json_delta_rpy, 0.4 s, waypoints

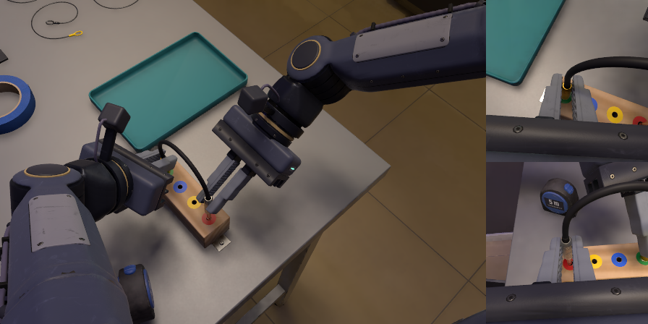R 483 133 950, -12 82 -56, 99 15 0, 11. L 583 154 934, 33 -68 -66, -90 -43 0, 11. Camera 251 262 1499, 41 -31 -86, -55 -83 4

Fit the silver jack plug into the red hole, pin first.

{"right": {"position": {"x": -0.4, "y": 0.6, "z": -11.5}, "grip": 0.00}, "left": {"position": {"x": -0.9, "y": 0.4, "z": 0.1}, "rotation": {"roll": -0.1, "pitch": 0.0, "yaw": 0.0}, "grip": 0.23}}
